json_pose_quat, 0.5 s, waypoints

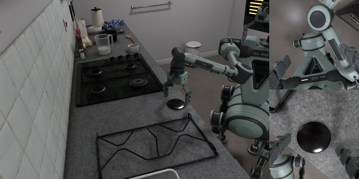R 600 -338 29, 0 0 -100, -21 -98 0, 108. L 330 -51 261, 0 0 -100, 0 -100 0, 116. Camera 1359 -59 614, -69 -48 -54, -53 85 -7
{"right": {"position": [0.600, -0.338, 0.029], "rotation": [0.002, -0.995, 0.105, 0.001], "gripper": 0.108}, "left": {"position": [0.330, -0.051, 0.261], "rotation": [0.000, 1.000, 0.000, -0.001], "gripper": 0.116}}

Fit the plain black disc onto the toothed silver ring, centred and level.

{"right": {"position": [0.600, -0.337, 0.011], "rotation": [-0.002, -0.995, 0.104, 0.002]}, "left": {"position": [0.329, -0.051, 0.261]}}
